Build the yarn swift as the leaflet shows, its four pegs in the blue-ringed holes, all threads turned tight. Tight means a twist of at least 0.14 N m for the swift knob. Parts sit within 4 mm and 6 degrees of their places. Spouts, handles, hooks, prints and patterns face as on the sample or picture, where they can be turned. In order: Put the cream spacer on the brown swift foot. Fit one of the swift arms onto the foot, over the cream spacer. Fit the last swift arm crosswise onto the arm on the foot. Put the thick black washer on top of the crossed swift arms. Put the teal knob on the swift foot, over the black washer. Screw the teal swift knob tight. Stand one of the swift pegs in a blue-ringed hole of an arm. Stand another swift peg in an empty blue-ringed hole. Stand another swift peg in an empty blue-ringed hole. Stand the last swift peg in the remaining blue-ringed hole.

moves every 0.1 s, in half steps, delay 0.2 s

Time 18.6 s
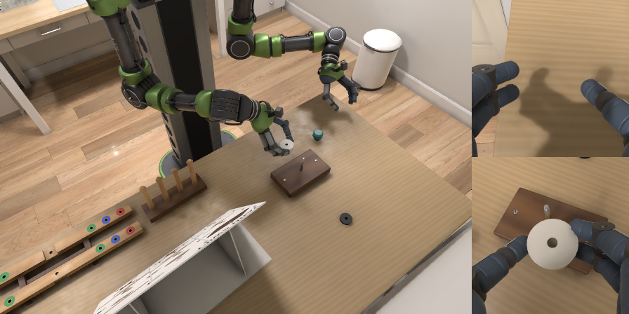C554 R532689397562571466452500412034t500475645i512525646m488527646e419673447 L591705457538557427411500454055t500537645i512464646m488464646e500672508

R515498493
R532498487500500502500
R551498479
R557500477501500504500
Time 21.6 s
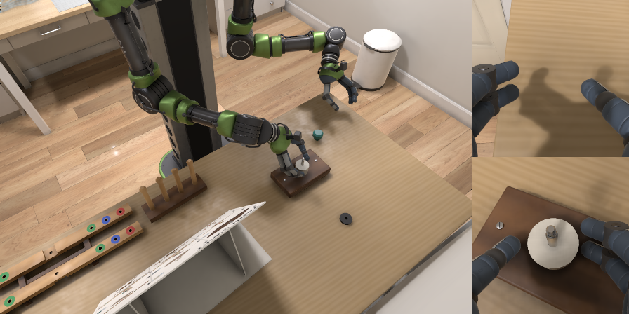C554 R545708392561572467453500412054t500464645i512535646m488535647e430672440 L591705457538557427411500454055t500537645i512464646m488464646e500672508

R485458507
R481452509
R483454509
R485464507
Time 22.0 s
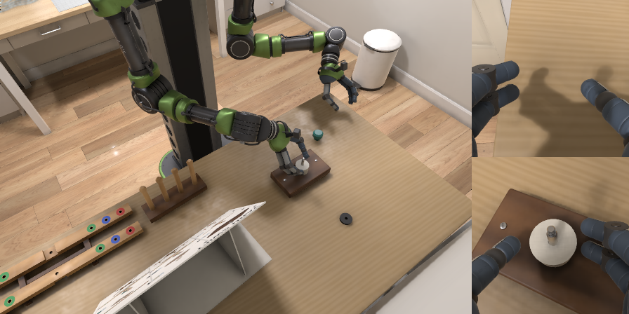C554 R544704392561572467453500412054t500464645i512535646m488535647e428672441 L591705457538557427411500454055t500537645i512464646m488464646e500672508

R490478504
hold
hold
hold
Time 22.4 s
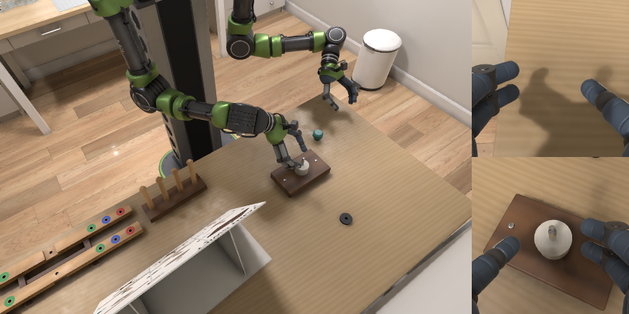C554 R542698393561572467453500412054t500464645i512535646m488535647e427672442 L591705457538557427411500454055t500537645i512464646m488464646e500672508

B500501499
B498505490
B495512473
B491521454
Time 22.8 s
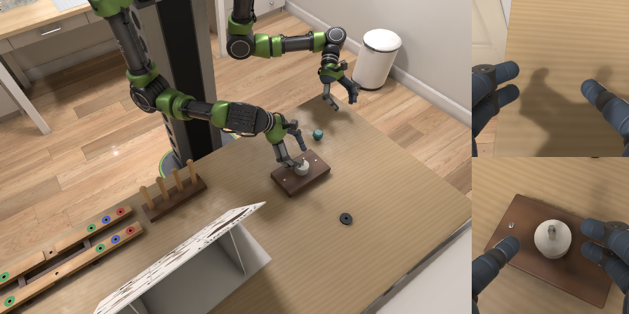C554 R541698393561572466452500412054t500464645i512535646m488535647e427672442 L591705457537557427411500454055t500537645i512464646m488464646e500672508

B489528442
B488530437
B489528441
B491522452
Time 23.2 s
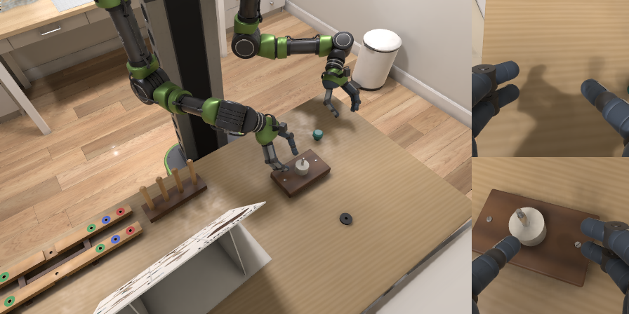C554 R531698390555572458439500421054t500464645i512535646m488535647e426672456 L591705445526557422405500468055t500537645i512464646m488464646e508672510

B495514469
hold
hold
hold
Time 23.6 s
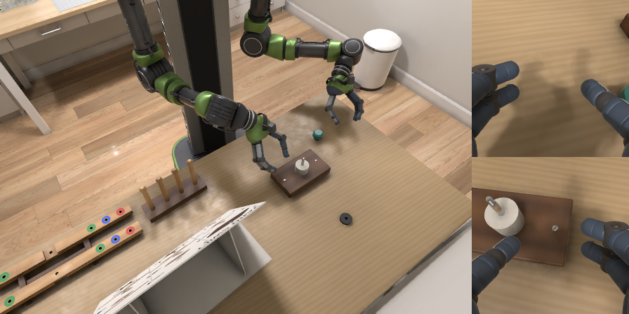C554 R525698389550572452432499427054t500464645i512535646m488535647e427672464 L590706438518557420402500478055t500537645i512464646m488464646e513672510

R498498502
hold
hold
hold
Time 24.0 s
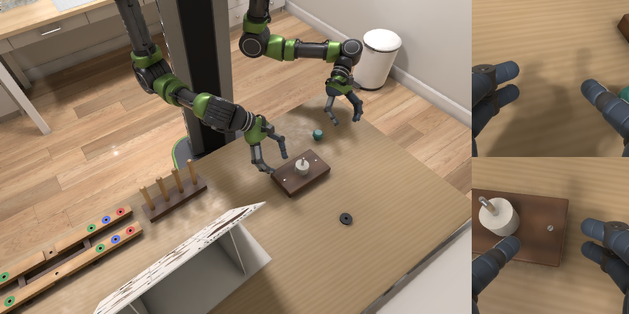C554 R525698388550572452432500427054t500464645i512535646m488535647e427672464 L589705438518557420402500478055t500537645i512464646m488464646e513672510

hold
hold
R481486495500506500500
R464472490502512502500t500504500i500497500m500497500
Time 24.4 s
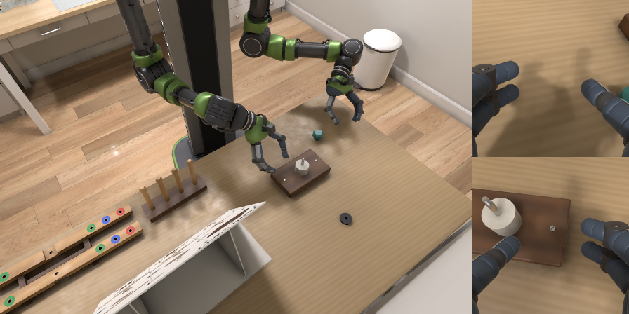C554 R525698389550572452432500427054t500464645i512535646m488535647e427672464 L589705438518557420403500478055t500537645i512464646m488464646e513672510

R438450480505522503500t500503500
R418436471505528505500t500504500i500497500m500497500
R399430464505534505500t500509498i500493499m500493499
R388432459507538505500t500503500i500498500m500497500
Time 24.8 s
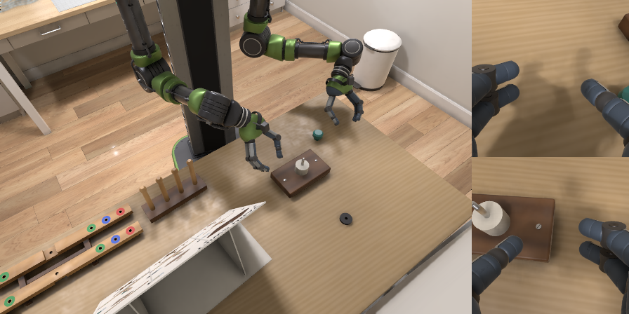C554 R517691386544574449425500434049t500467646i512532646m488533647e425672466 L589705438518557420402500478055t500537645i512464646m488464646e513672510

R382438458507542505500t500498500i500501500m500501500
R380444457509542505500m500502501
R377452455509544505500m500501500
R375458453509544505500
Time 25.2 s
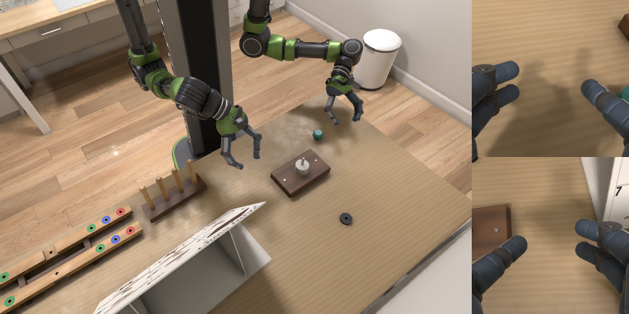C554 R497681379530577444412500453045t500469645i512531646m488531647e422673468 L589705438518557420402500478055t500537645i512464646m488464646e513672510

R373466454509544505500
R373470452509544505500
R371478452511546504500
R370484450511546502500
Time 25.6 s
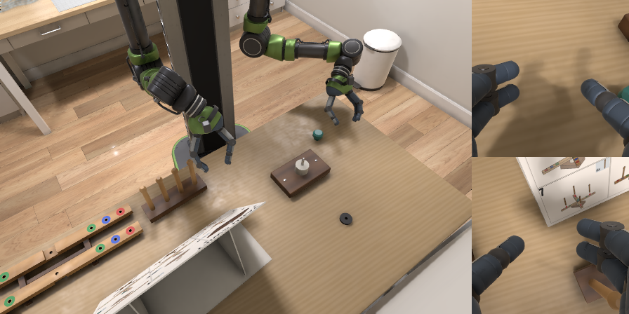C554 R476675371515581443403501476046t500468645i512532646m488531647e422673468 L589705438518557420402500478055t500537645i512464646m488464646e513672510

R370490450511546502500
R370496450508546501500
R368502450510546500500
R369508452510546500500
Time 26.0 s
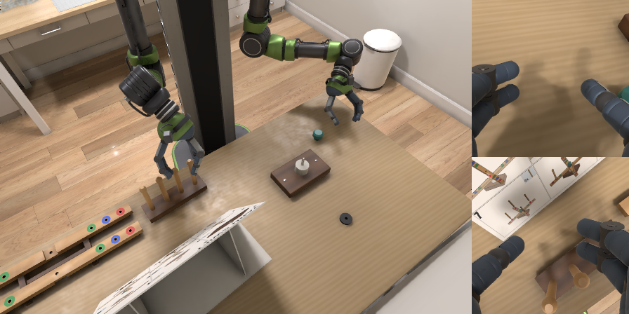C554 R453673362499584446400501503046t500468645i512532646m488531647e422672464 L589705438518557420402500478055t500537645i512464646m488464646e513672510

R371512452510546500500
R371518452510546498500
R372522450508544499500
R373530452508544497500
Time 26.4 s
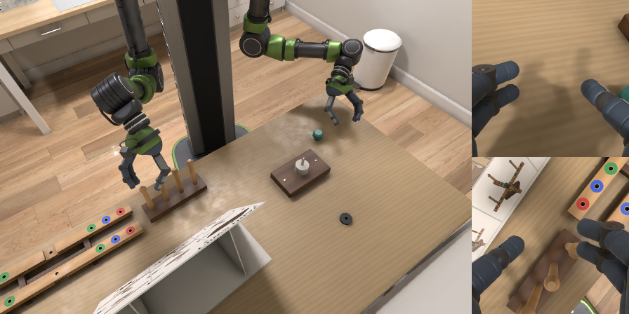C554 R431675354486588454404500529046t500468645i512532646m488531647e420672458 L589705438518557420402500478055t500537645i512464646m488464646e513672510

R373536452508544497500
R375542453508544497500
R377548453508542497500
R379554455508542497500
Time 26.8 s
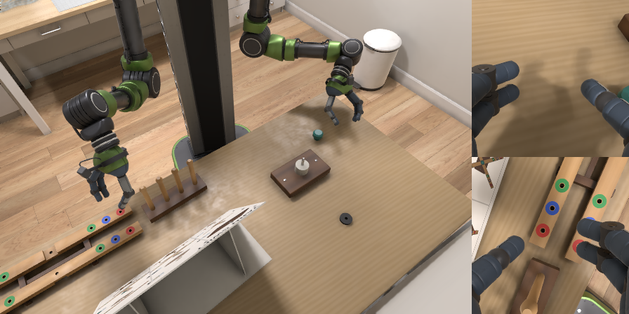C554 R409681346478590463415501552046t500468645i512532646m488531647e417671452 L589705438518557420402500478055t500537645i512464646m488464646e513672510

R383562456507540495500
R388566457505538495500
R394572460505536495500
R403572465503534495500
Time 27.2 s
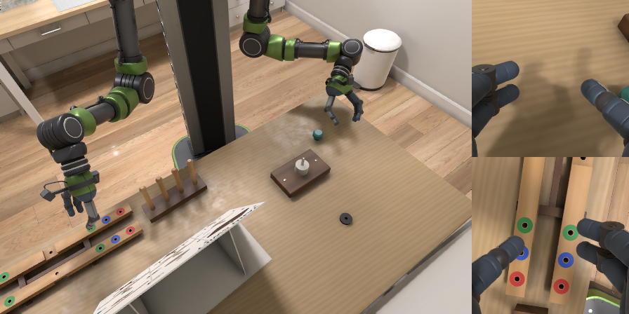C554 R389691339473593473429500571046t500468645i512532646m488531647e413669445 L589705438518557420402500478055t500537645i512464646m488464646e513672510

R423560472503528495500
R444546481502520498500
R470526489
hold
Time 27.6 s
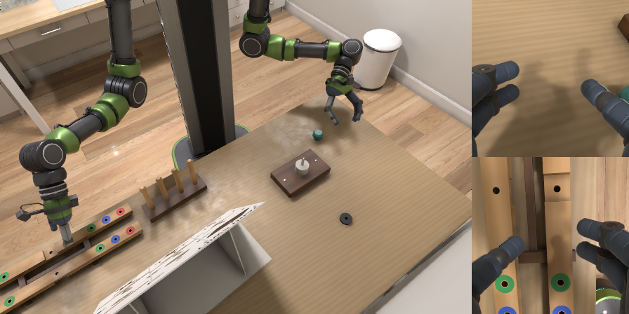C554 R376701334472594480442500581046t500468645i512532646m488531647e409667440 L589705438518557420402500478055t500537645i512464646m488464646e513672510

hold
R500498502
hold
hold
hold
